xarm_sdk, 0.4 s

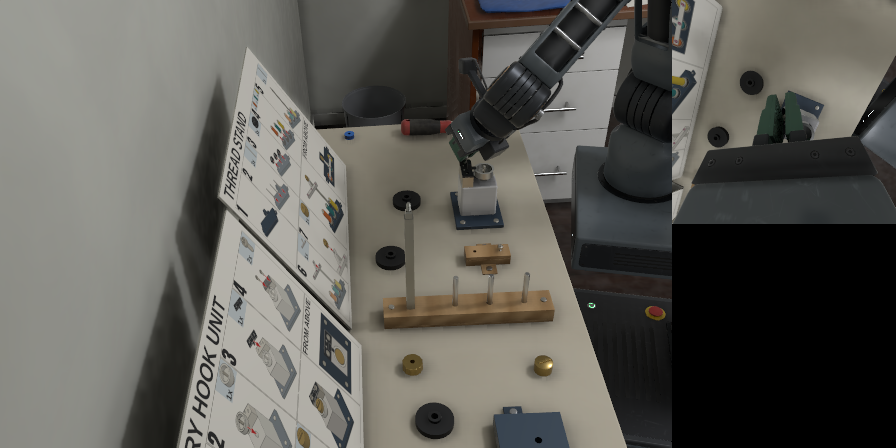R 383 218 121, 43 -43 -79, -72 -70 -1, 8. Base. Camera 289 1244 807, 24 -74 -63, -97 -24 -8
arm.set_servo_cartesian([383.3, 218.2, 120.6, -179.3, -37.5, -46.3])
arm.set_gripper_position(72)
base.move(0.0, 0.0, 0.0)

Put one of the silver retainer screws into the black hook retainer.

arm.set_servo_cartesian([383.2, 218.4, 114.4, -179.3, -37.5, -46.3])
arm.set_gripper_position(0)
